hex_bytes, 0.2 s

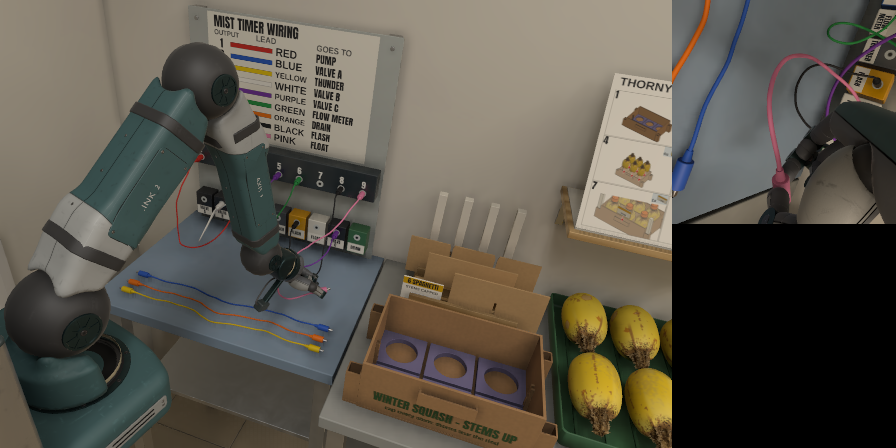R 32 701 856, 80 60 6, -29 29 91, 3, tips 18 34 106, 18 58 108, 7 45 63. Camera 779, 4 52 85, 100 -9 0

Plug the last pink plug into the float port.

77987D72A7B8755648FFF7FF7D981B7FD83E81D8007FF7F3
